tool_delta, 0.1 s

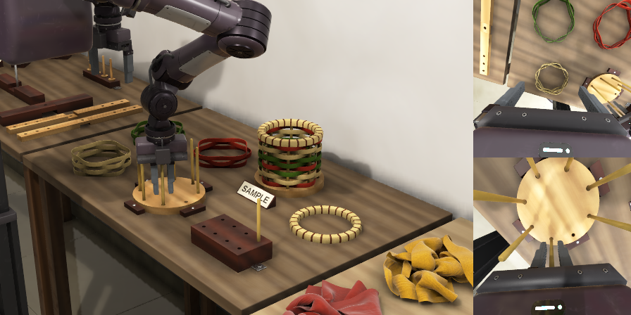R -172 760 1625, 0 100 0, 98 0 18, 22. L -323 584 1940, 0 100 0, 80 0 -60, 110. Base. Camera 821, 0 39 92, 100 1 0

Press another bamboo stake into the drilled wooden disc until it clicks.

R504496491500499500500 L508516509500500514460 B500500500
